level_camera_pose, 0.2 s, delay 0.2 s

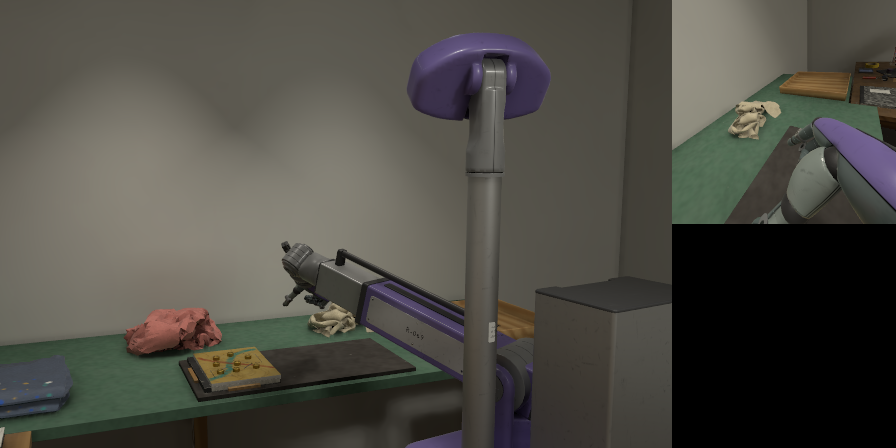R -82 425 1776, -41 73 55, 85 7 53, 64, tips 15 -10 122, 15 103 119, 6 36 87, -9 32 78, -18 32 71. Base. Camera 601, 0 12 99, 100 0 0
R479606694459573555585507553064t500500500i500500500m500500500r500500500l500500500 B500500500

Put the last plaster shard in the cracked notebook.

R485606696453558567585509552065r500500499
